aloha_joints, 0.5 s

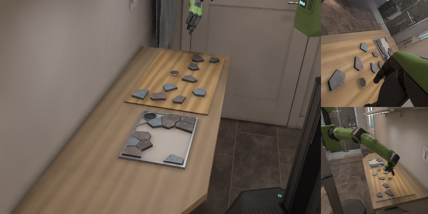R joints -56 100 57 71 19, 351 -573 182, 38 1 -93, 8 100 4, 30, tips 14 16 124, 15 78 126, 6 44 74, -10 40 66. Torso joints 821. Base. Camera 724 974 732, -13 -84 -53, -99 15 1
[-0.984, 1.744, 0.996, 1.240, 0.328, 0.31, 0.014, 0.016, 0.124, 0.015, 0.078, 0.126, 0.006, 0.044, 0.074, -0.010, 0.040, 0.066, 0.821, 0.000, 0.000, 0.000]

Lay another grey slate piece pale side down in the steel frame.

[-0.930, 1.649, 1.187, 0.912, 0.849, 0.40, 0.014, 0.010, 0.124, 0.015, 0.084, 0.126, 0.006, 0.044, 0.074, -0.010, 0.040, 0.066, 0.821, 0.000, 0.000, 0.000]
